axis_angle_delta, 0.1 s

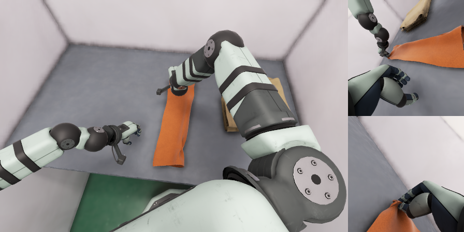R 651 -279 859, 39 -15 -91, 86 -29 41, 0, tips 11 31 103, 18 41 105, 4 41 105, -11 38 102. L 413 2 886, 1 -1 -100, -49 87 -1, 33, tips 12 -17 104, 18 -62 105, 3 -62 105, -10 -63 102. Base. Head -26 60. Camera 116 -29 1510, 44 -22 -87, -44 -90 0

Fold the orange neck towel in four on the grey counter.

right position: 1.5 -0.2 0.0; rotation: -0.19 -0.62 -0.76 0.4; thumb: 0.8 3.8 -2.4; index: -0.4 -2.5 -1.6; middle: 0.1 -1.3 -0.7; ring: 0.0 0.0 0.0
left position: 0.0 0.0 0.0; gripper: 3.3; thumb: 0.0 0.0 0.0; index: 0.0 -0.1 0.0; middle: 0.0 -0.1 0.0; ring: 0.0 0.0 0.0
base: -1.4 -0.2 0.3
